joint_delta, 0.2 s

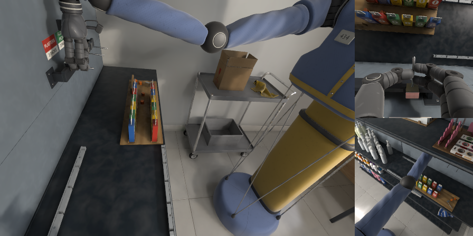R joints 70 -1 6 39 -15 -107 -71, 1125 -217 288, 2 3 -100, 11 99 4, 0, tips 0 -11 159, 15 8 160, -15 8 160. Torso joints 940. Base. Camera 974 444 583, -29 -73 -63, -96 25 14

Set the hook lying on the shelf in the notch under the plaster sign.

R499500500502500500500500t500514490i500487492m500488493 B500500500
